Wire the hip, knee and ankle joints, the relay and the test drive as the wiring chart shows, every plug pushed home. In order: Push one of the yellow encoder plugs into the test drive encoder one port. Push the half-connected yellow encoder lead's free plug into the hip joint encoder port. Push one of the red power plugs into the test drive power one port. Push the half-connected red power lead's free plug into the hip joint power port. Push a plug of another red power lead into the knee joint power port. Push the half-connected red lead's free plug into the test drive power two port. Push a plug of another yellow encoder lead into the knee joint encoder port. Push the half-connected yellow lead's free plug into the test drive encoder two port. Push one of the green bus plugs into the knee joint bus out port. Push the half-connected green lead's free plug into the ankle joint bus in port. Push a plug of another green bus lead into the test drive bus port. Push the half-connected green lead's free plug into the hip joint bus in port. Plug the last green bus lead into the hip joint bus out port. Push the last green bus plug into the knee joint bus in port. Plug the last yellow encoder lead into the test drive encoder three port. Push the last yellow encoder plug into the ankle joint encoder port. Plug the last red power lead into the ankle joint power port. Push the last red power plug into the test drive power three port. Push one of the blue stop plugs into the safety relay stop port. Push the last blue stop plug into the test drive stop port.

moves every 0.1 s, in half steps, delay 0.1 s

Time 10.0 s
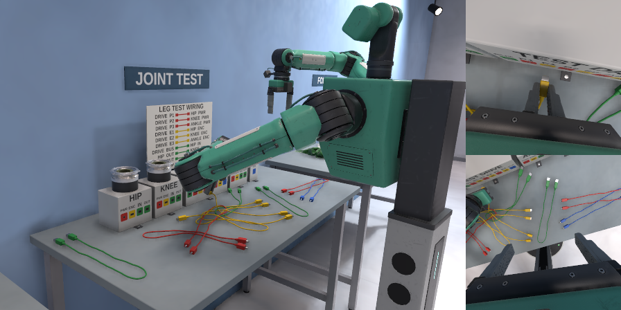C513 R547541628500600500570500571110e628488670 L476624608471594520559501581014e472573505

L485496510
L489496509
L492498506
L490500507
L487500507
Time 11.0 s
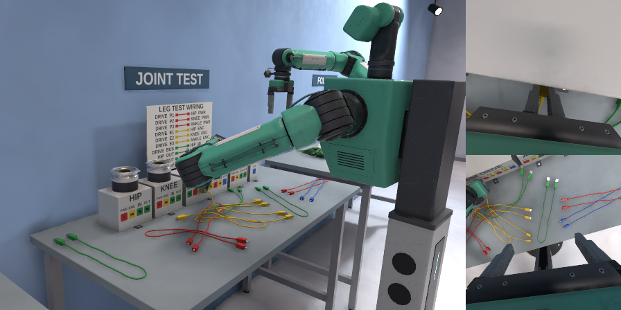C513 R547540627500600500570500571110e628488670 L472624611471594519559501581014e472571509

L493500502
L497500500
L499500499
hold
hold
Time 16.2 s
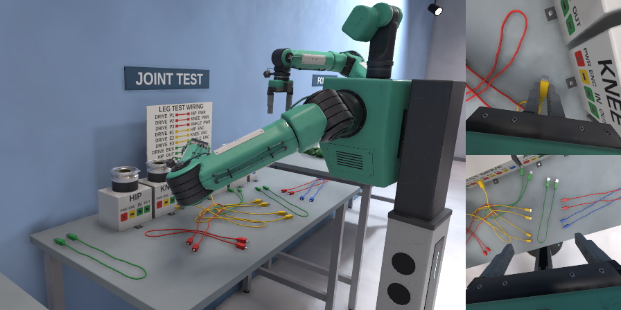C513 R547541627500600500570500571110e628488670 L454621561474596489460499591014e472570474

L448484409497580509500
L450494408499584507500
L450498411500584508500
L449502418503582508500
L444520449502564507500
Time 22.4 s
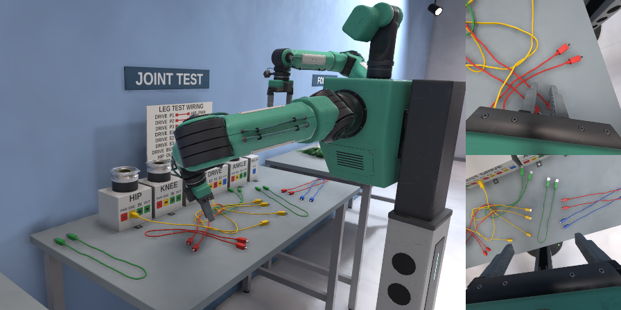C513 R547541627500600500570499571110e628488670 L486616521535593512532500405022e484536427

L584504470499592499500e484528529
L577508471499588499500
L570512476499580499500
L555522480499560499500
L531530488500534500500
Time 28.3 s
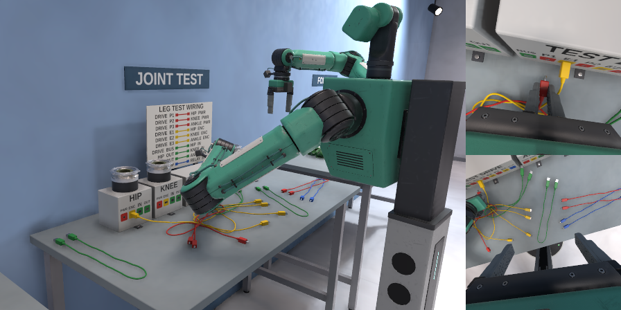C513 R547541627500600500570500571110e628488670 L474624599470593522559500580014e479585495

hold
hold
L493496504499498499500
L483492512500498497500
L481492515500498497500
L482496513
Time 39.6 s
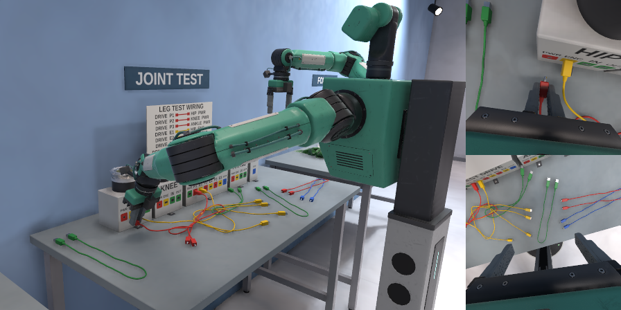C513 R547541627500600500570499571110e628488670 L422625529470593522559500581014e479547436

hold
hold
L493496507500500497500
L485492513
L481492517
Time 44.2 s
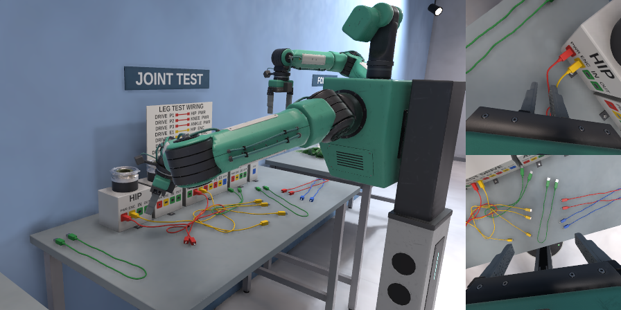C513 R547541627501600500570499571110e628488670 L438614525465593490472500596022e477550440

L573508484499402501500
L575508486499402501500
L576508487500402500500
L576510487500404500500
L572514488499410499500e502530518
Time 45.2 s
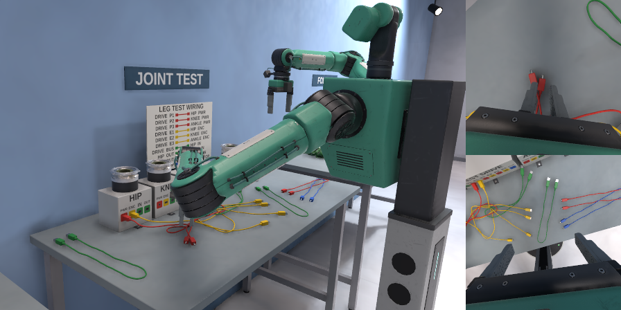C513 R547541627500600500570500571110e628488670 L465623520500593463400501501022e480570448

hold
L503498503499500501503
L506504514
L506512525
L503530528497502500500
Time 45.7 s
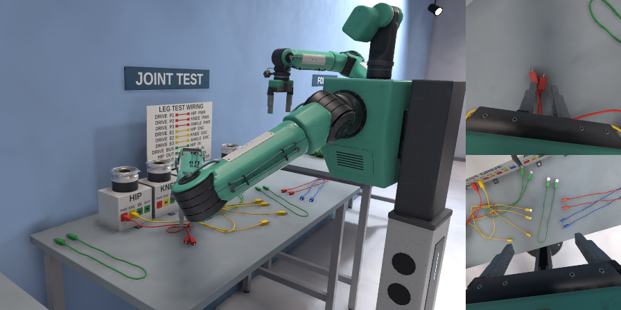C513 R547540627500600500570499571110e628488670 L466624522500592462400500501025e480571450

L503548525
L503548514
L503536503
L504518493
L503504486
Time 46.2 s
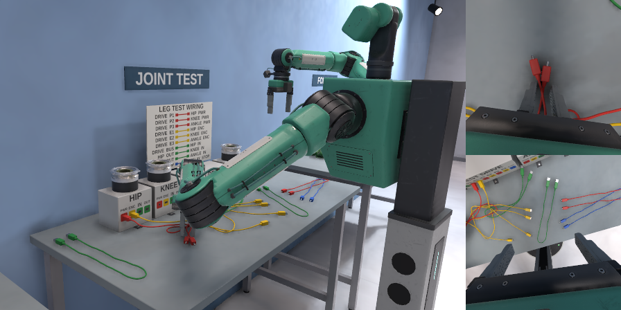C513 R547541627500600500570499571110e628488670 L466635526499592461400500502025e481578455

L501498479
L501498473
L501498473
L502498477
hold
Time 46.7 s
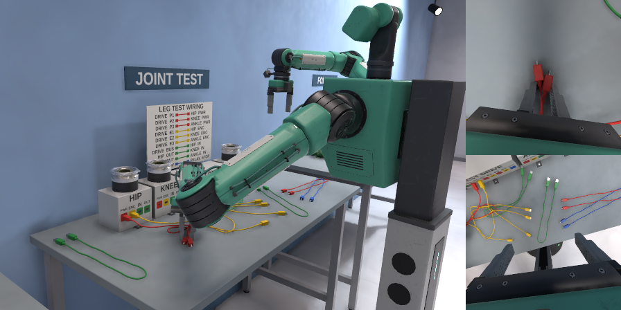C513 R547540627500600500570500571110e628488670 L466635520499592461400500502025e482575451

hold
L501498499
hold
hold
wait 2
L503498497
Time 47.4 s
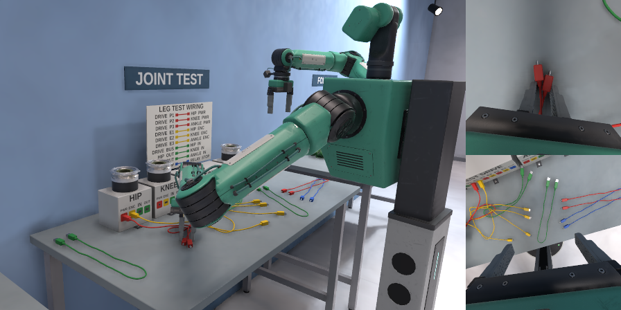C513 R547541627500600500570500571110e628488670 L466635519499592461400500502025e482575449

hold
hold
hold
hold
L503476500
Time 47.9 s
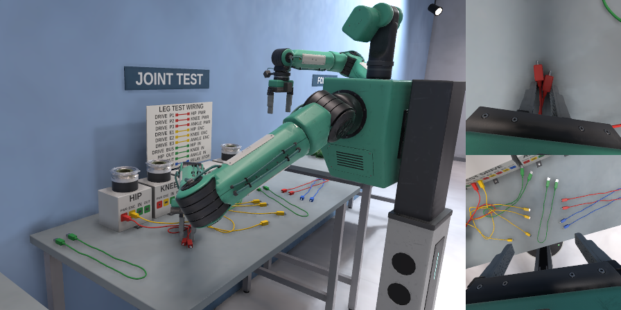C513 R547541627500600500570499571110e628488670 L466635519499592461400500502025e482574449

L503452500
L503442500
L503450500
L501468499
hold
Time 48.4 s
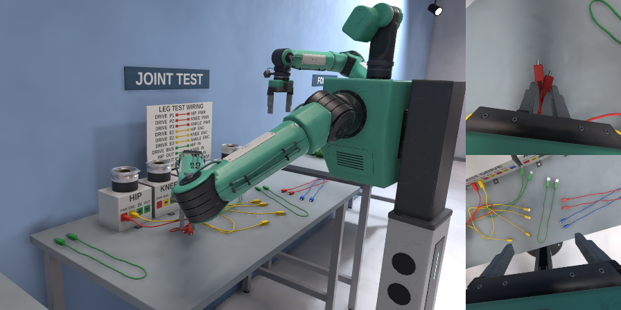C513 R547541627500600500570499571110e628488670 L466624519499592461400500502025e481571448

hold
hold
L509498514500510500505
L515498528501520501500
L516498535503524500500
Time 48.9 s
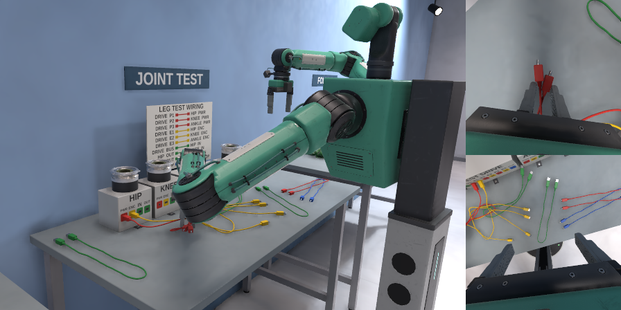C513 R547540627500600500570499571110e628488670 L467624522496592462400500509030e480572450

L515496531501522499500
L510498518500514500500
hold
hold
hold
hold
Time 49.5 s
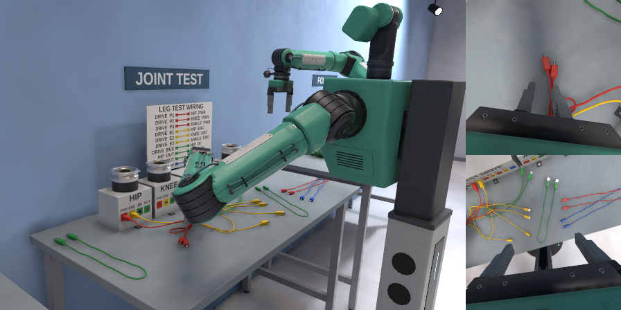C513 R547541627500600500570499571110e628488670 L469624526493592463402500519030e480574453

hold
L500498489503496500503
L497500472507490498500
L492504454510484498500
L492512445513482498500
L493530452511486500500
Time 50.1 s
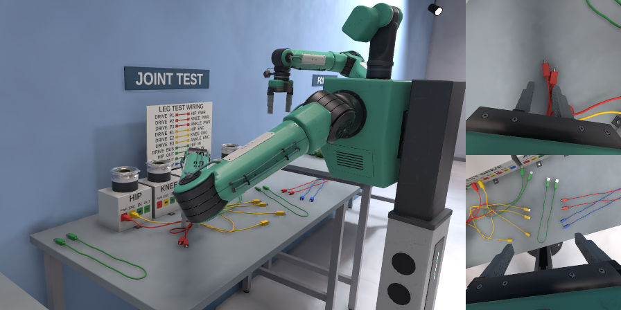C513 R547541627500600500570500571110e628488670 L467624521496594466401500513033e481570447

L495544468507490501500
L498542484503494500500
L500530494
L503520500
hold
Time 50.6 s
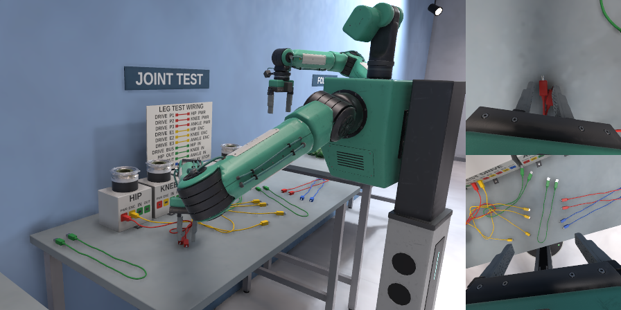C513 R547540627500600500570500571110e628488670 L466632513498596471400499504033e484566438

hold
L501518499501500496467
hold
hold
R501498499
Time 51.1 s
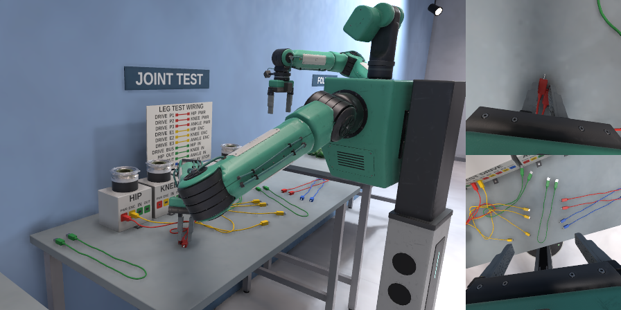C513 R547541627500600500570500571110e628488670 L465632514497596472400498504014e484566438

L508516497
L510502498
L510480498498502496500e493488502
L506444503498510496500
L499416513499522499500
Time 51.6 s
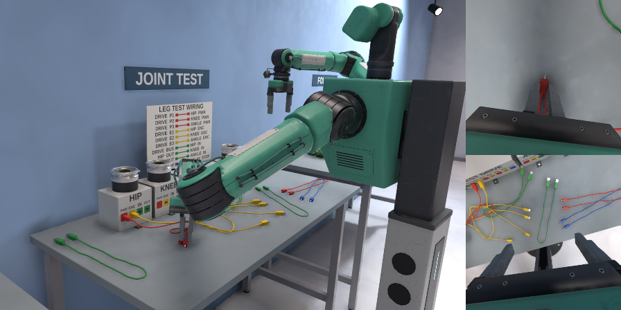C513 R546541627501600500570499571110e628488670 L466631514498596472400500504014e484565438

L494424530497548500500
L486450547496572502500
L480476556496586502500
L479488557497590503500
L480494558497592503500
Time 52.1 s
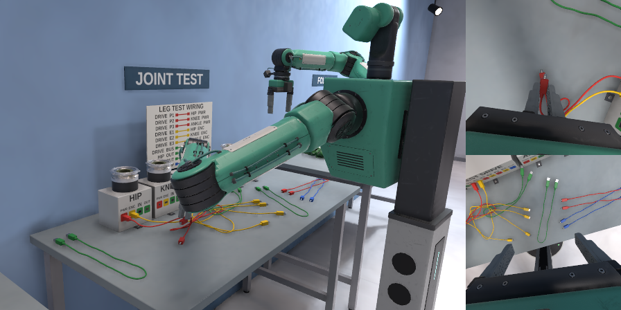C513 R547541627500600500570499571110e628488670 L462616522485595474414500551014e480564444

L482494560497592503500
L482494563499592504500e488492519
L483494564500592503500
L484494563500590503500
L484496563500590503500
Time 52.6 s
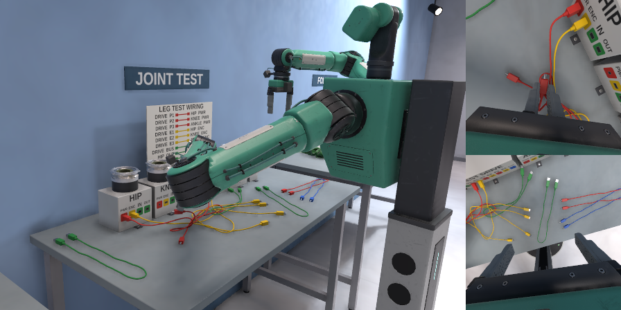C513 R547541627500600500570499571110e628488670 L457615538467594493481500598014e476563449

L485498565502592504500
L483504564502586504500
L472522559501564501500
L462538552501538501500
L464536538501516501500
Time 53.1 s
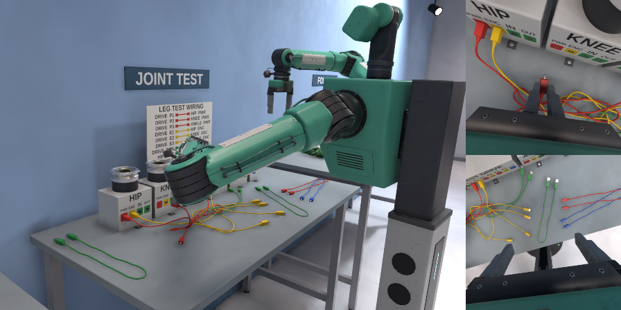C513 R547540627500600500570499571110e628488670 L451617555469593519553500585014e475562451

L472522523e494510527
L486506512500500500500e495502517
hold
L501498499
hold
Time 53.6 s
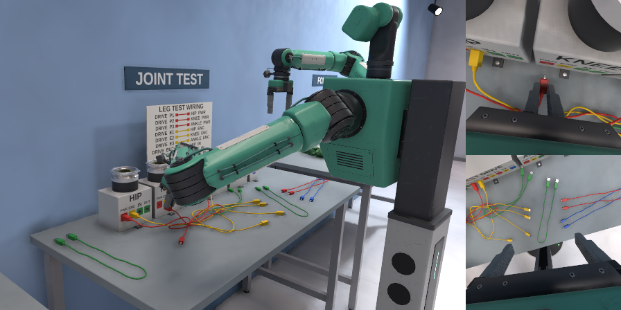C513 R547541627500600500570500571110e628488670 L444622561471593522559500581014e474565457

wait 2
L503498500
hold
L500496503498500496500
L493492507497502489500
L489490512495502487500
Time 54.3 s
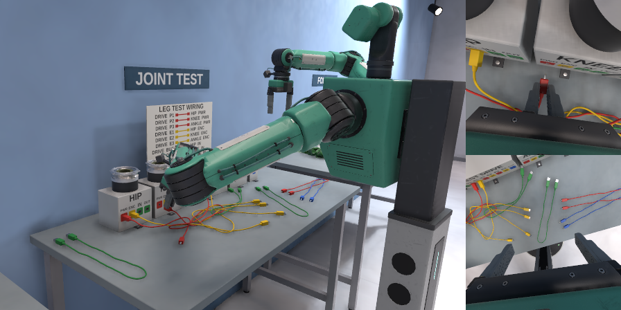C513 R547541627500600500570499571110e628488670 L444622561473594521559499581014e473565458

L486492512
L489496509
L490498507
L493498507
L493498507
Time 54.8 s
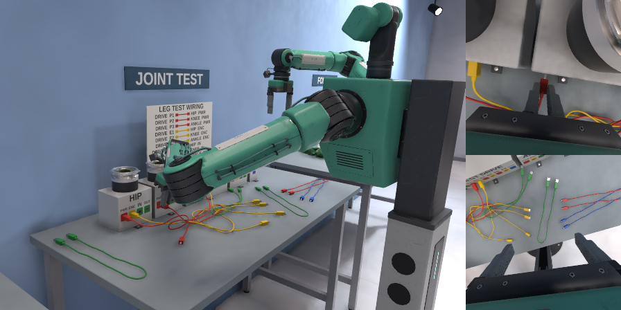C513 R547541627500600500570499571110e628488670 L440621564477595519560498580014e472565461

L493498507500500500500
L492498509
L490498510
L489498512
L489498512
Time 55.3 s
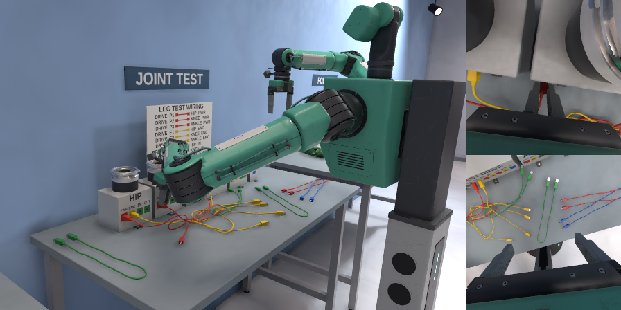C513 R547540627500600500570500571110e628488670 L439621565478596518559498580014e472566464

hold
L496498504
L497498503
L501498501
L503498500
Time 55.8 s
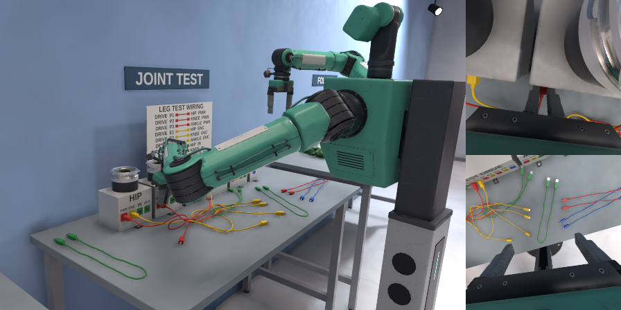C513 R547541627500600500570500571110e628488670 L438621566478596518559498580014e472566464

hold
hold
L503496500501500501515
L503496500501500501507
L504498498
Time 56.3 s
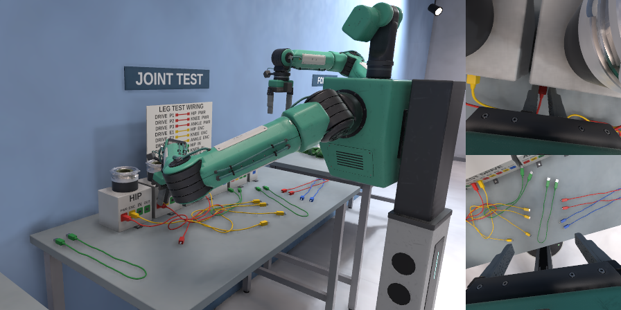C513 R547541627500600500570499571110e628488670 L438621566477595519559498580029e472566464

L504504498503500503500
L503508500504500507500
L503510500504500510500
L503508500504500510500
L501504499
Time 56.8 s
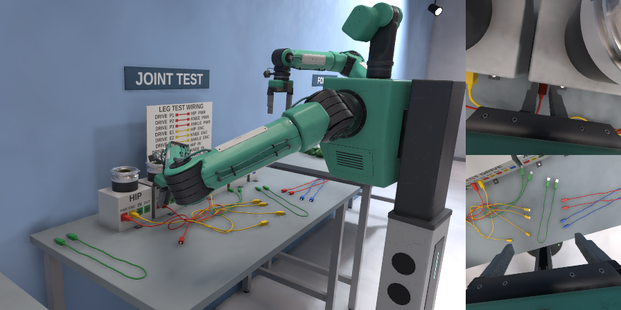C513 R547541627500600500570499571110e628488670 L438623566473594522560498580021e473567462

hold
hold
L503498500
L503498500500500500479
hold
hold
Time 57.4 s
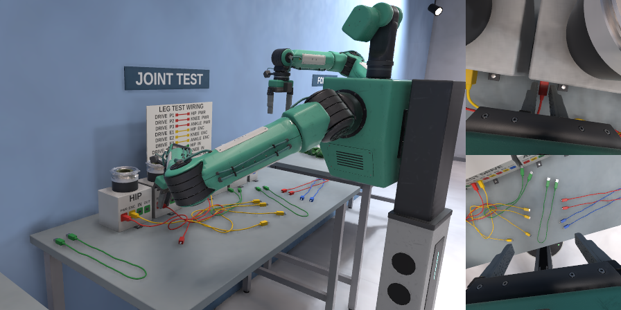C513 R547541627500600500570500571110e628488670 L438624565471593523559499580017e473567461

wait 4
L500498503
L496498504
L493498507
L489498509
hold
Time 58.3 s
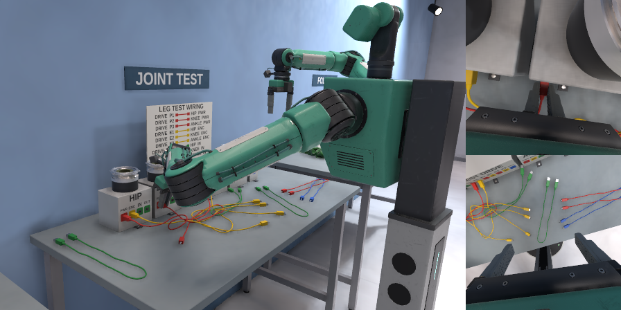C513 R547540627500600500570500572110e628488670 L438624565472593522559499580014e473567462

L488498510
L490498507
L493498507
L496498504
L499498501
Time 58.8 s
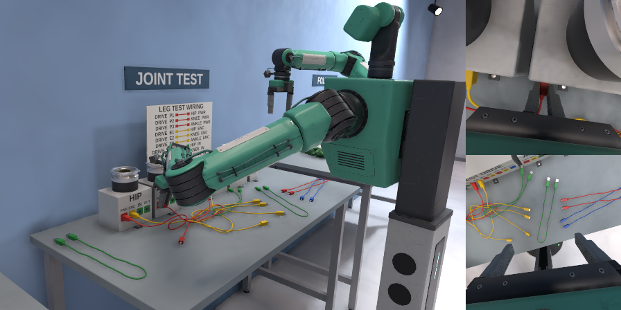C513 R547540627500600500570500571110e628488670 L438624565472594522559499580014e473567462

hold
hold
hold
L503498500500500500500
hold
hold
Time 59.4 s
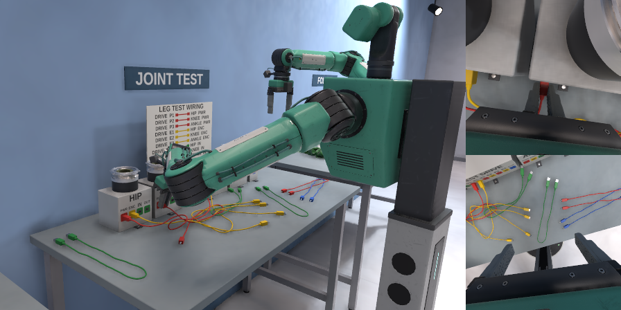C513 R547541627500600500570499571110e628488670 L438624565472593522559499580014e473567462

hold
hold
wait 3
L504496498500500500515
L504496498500500500508
hold
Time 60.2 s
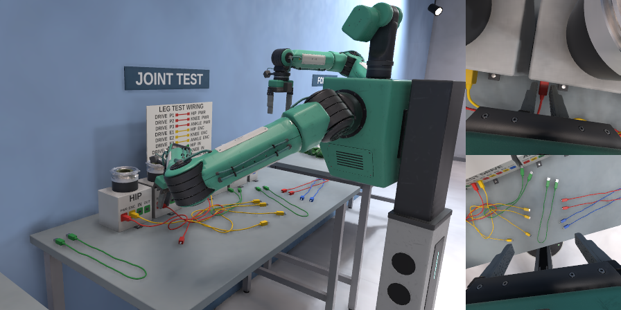C513 R547541627500600500570499571110e628488670 L438624565472593522559499580029e473567462

hold
L503494500
L504480498501500501500
L510462493501498501500
L528446477501490501500
L542444459500476500500
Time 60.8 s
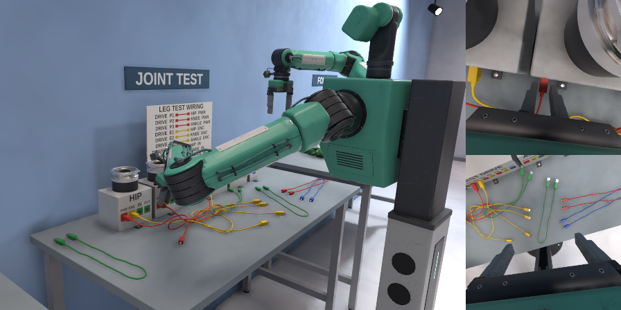C513 R547541627500600500570499571110e628488670 L439620565471593523559499581022e473566460

L538466443500446500500
L532490434499420501500
L527506431499408501500
L525508433500404500500
L527508431500404500500e506518506
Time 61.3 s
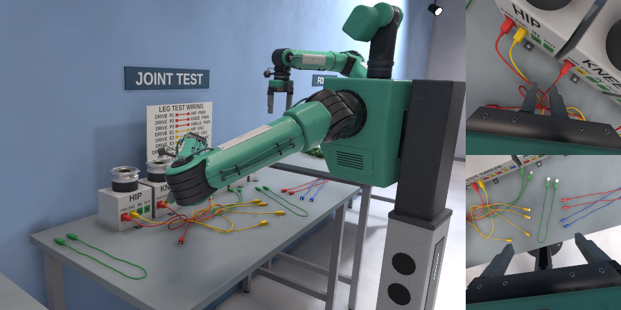C513 R547541627500600500570500571110e628488670 L448613550463593505511499599022e475565454

L528508433499404501500e506518506
L531510433499404501500
L532510434500404500500e506508497
L532508434499404499500e503496491
L531508436499406499500e507500487
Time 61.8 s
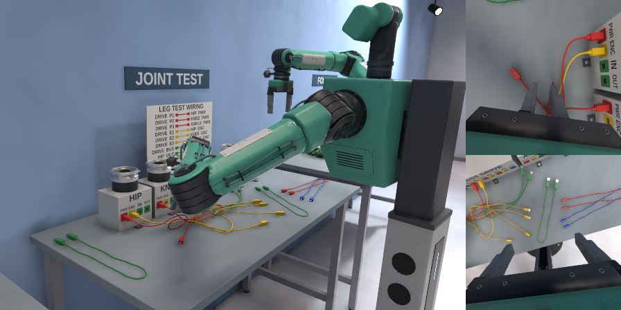C513 R547541627500600500570500571110e628488670 L455616533473593475431499572022e477568453

L531514444500414500500e514510483
L527522454499428501500e515512481
L518528470499454501500
L508528486500478500500
L504518496
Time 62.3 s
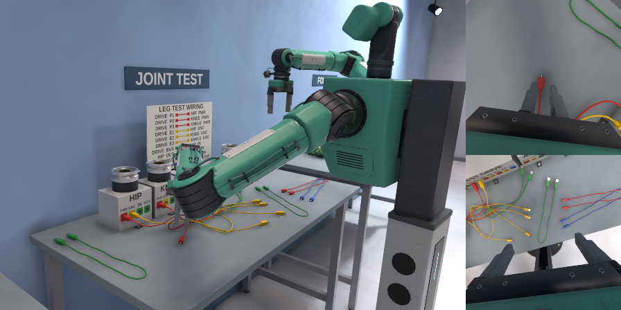C513 R547540627500600500570500571110e628488670 L461621520495593463401499512022e480569448

L503504500
L504498501500500500500
hold
L503498500
L501500499500500500507
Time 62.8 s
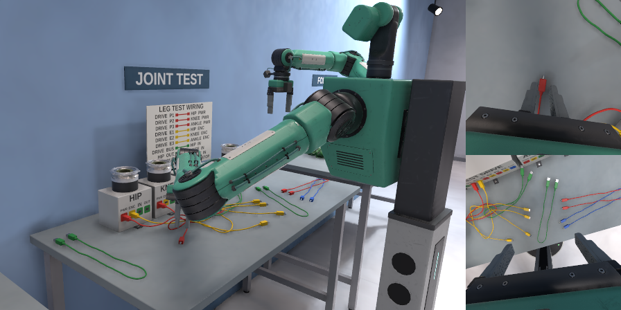C513 R547541627500600500570499571110e628488670 L462624519497593463400500508022e481570448

L503510497
L503524497497498500500
L503538497497496500500
L503542497
L503536497
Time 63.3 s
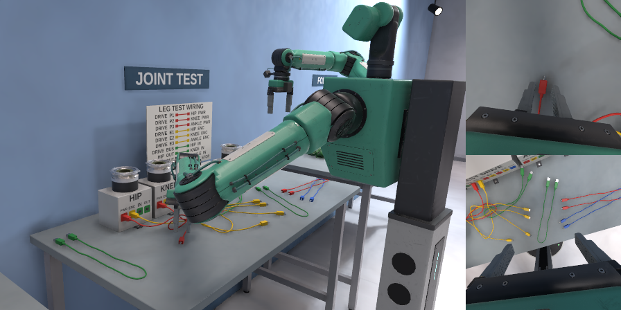C513 R547541627500600500570499571110e628488670 L462629519498592462400500507029e481572448

L503524500
L503512500
hold
hold
L503498500500500500471
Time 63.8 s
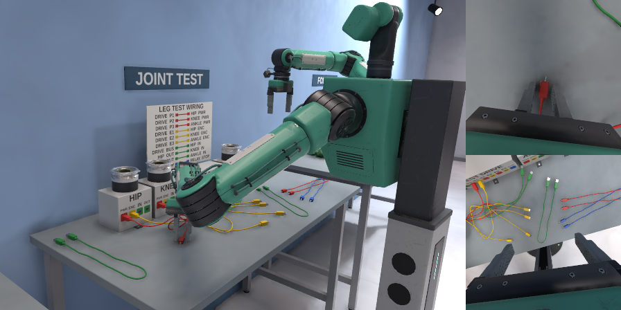C513 R547541627500600500570499571110e628488670 L462635519498592462400500506029e482574449

hold
hold
hold
hold
L503486500
L503468500
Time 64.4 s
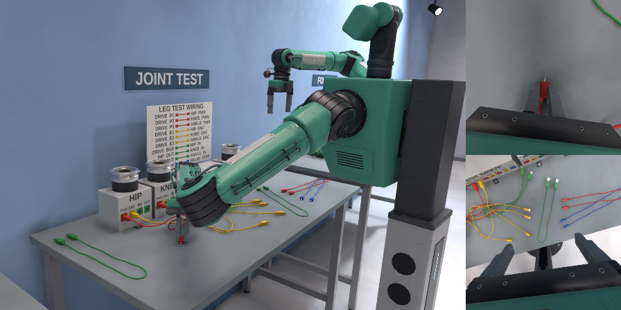C513 R547541627500600500570499571110e628488670 L462635519498592462400500506014e482574449

L503440508501504501500
L507416518500512500500
L518420545500532500500e474488536
L529448577500556500500e467494563
L533474601500570500500e465498583
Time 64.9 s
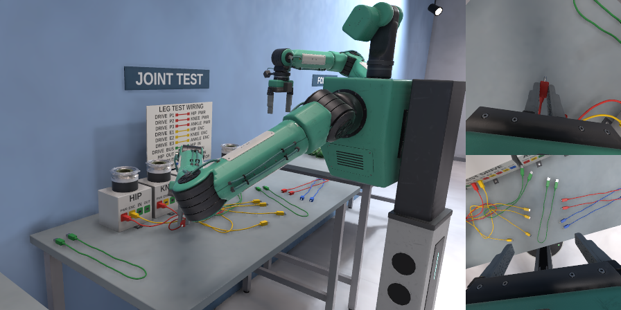C513 R547541627500600500570499571110e628488670 L464619525491593463403500523014e477570455

L536488609500576500500e465490589
L536496609500578500500e467482587
L539498609501578499500e470478590
L539498609501576499500e475480587
L541498611501576499500e485490585
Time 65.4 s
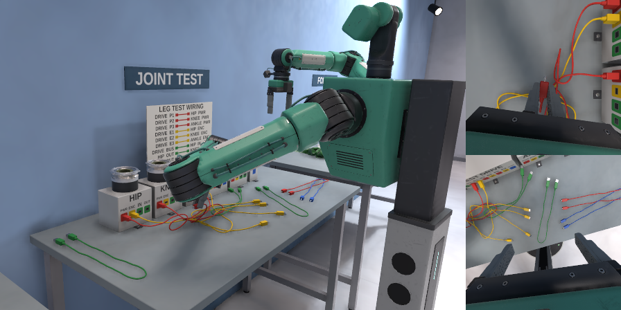C513 R547541627500600500570499571110e628488670 L472617551471593475435500576014e470567473

L542498612501578499500e492498581
L542498612501578499500
L542496612501578499500
L544496611500576497500
L542500612500576497500e503490572
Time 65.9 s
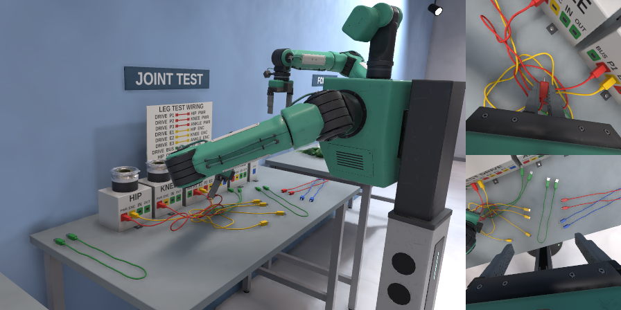C513 R547541628500600500570499571110e628488670 L482617581463593500500500600014e468566494

L542502612501576499500e507494571
L524516600501564499500e513508556
L496536582501544499500
L476540557501522499500
L471528533
